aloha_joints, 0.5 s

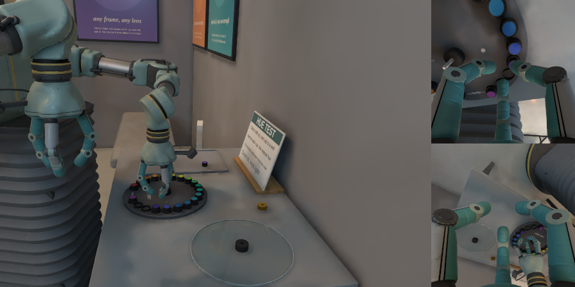R joints 96 67 -73 127 -125 135 85, 361 -322 254, 0 0 -100, -30 95 0, 39, tips 0 -28 147, 24 14 147, -24 14 147. L joints 84 6 -97 90 -126 99 -1, 465 -50 66, 0 0 -100, 58 -82 0, 24, tips 0 21 146, 17 -10 146, -17 -10 146. Torso joints 257. Base. Camera 676 -838 491, -7 94 -33, 99 9 5
[1.474, 0.100, -1.689, 1.564, -2.205, 1.731, -0.009, 0.17, 0.000, 0.021, 0.146, 0.017, -0.010, 0.146, -0.017, -0.010, 0.146, 1.673, 1.166, -1.280, 2.212, -2.174, 2.349, 1.483, 0.28, 0.000, -0.028, 0.147, 0.024, 0.014, 0.147, -0.024, 0.014, 0.147, 0.257, 0.000, 0.000, 0.000]

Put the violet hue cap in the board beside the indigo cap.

[1.538, 0.412, -1.715, 1.681, -2.135, 1.699, -0.241, 0.19, 0.000, 0.021, 0.146, 0.018, -0.010, 0.146, -0.019, -0.011, 0.147, 1.673, 1.168, -1.280, 2.211, -2.174, 2.348, 1.482, 0.28, 0.000, -0.028, 0.147, 0.024, 0.014, 0.147, -0.024, 0.014, 0.147, 0.257, 0.000, 0.000, 0.000]
